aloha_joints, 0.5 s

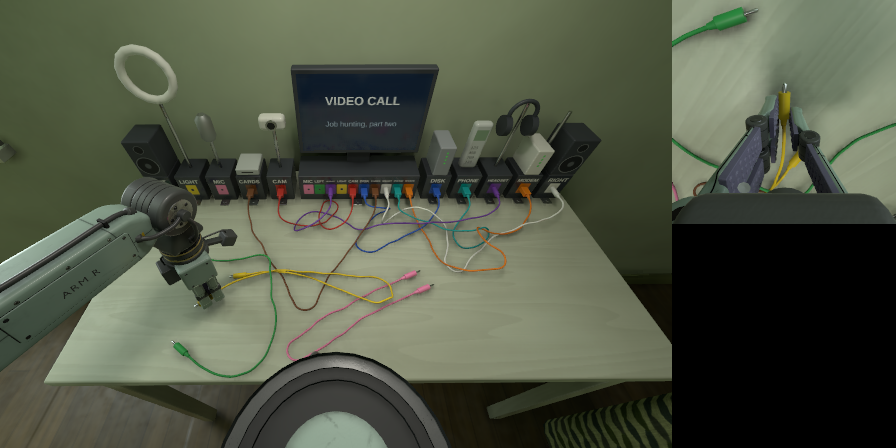R joints -105 101 92 128 -95 -85 -154, 501 258 39, -4 5 -100, 76 65 0, 11. Torso joints 608. Base. Head 0 50. Camera 233 0 574, 65 0 -76, 0 -100 0
[-1.832, 1.761, 1.612, 2.242, -1.664, -1.479, -2.680, 0.09, 0.608, 0.000, 0.000, 0.000, 0.002, 0.868]

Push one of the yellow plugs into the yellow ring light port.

[-1.771, 1.783, 1.468, 2.028, -1.746, -1.590, -1.888, 0.06, 0.607, 0.000, 0.000, 0.000, 0.002, 0.867]
